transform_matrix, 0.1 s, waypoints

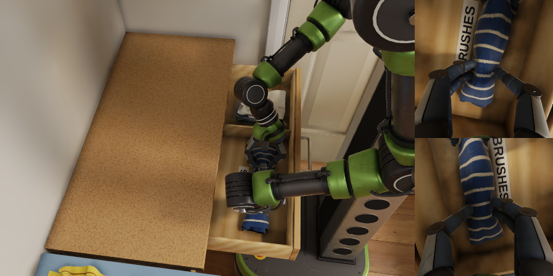R 188 13 690, 8 34 -94, 100 -8 6, 31, tips 0 -28 145, 12 20 147, -12 21 147. L 186 139 688, 9 -34 -94, -99 -11 -5, 34, tips 0 27 145, 12 -22 147, -12 -26 146. Base. Camera 233 633 1697, 10 -56 -82, -99 -14 -3
right matrix: 0.053 0.995 0.084 0.188 0.938 -0.078 0.337 0.013 0.342 0.061 -0.938 0.690; gripper: 0.031; thumb: 0.000 -0.028 0.145; index: 0.012 0.020 0.147; middle: -0.012 0.021 0.147
left matrix: 0.089 -0.992 0.089 0.186 -0.934 -0.114 -0.338 0.139 0.345 -0.053 -0.937 0.688; gripper: 0.034; thumb: 0.000 0.027 0.145; index: 0.012 -0.022 0.147; middle: -0.012 -0.026 0.146
base: 0.000 0.000 0.000

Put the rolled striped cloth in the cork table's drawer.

right matrix: 0.054 0.995 0.080 0.187 0.938 -0.078 0.338 0.013 0.343 0.056 -0.938 0.689; gripper: 0.050; thumb: 0.000 -0.034 0.145; index: 0.012 0.033 0.147; middle: -0.012 0.033 0.146
left matrix: 0.089 -0.992 0.090 0.186 -0.936 -0.114 -0.334 0.139 0.342 -0.055 -0.938 0.689; gripper: 0.050; thumb: 0.000 0.034 0.146; index: 0.012 -0.033 0.147; middle: -0.012 -0.032 0.146
